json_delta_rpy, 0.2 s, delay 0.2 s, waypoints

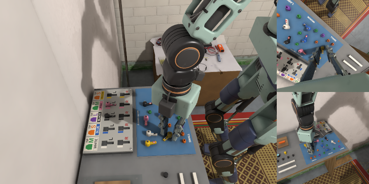R 383 294 31, 0 0 -100, -89 45 0, 24. Base. Camera 416 611 514, 11 -69 -72, -99 -13 -4

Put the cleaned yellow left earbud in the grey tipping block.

{"arm": {"position": {"x": -0.1, "y": -0.7, "z": 0.0}, "rotation": {"roll": 0.0, "pitch": -0.4, "yaw": 0.1}, "grip": 0.07}, "base": {"forward": 0.5, "left": 0.6, "turn_left": 0.0}}
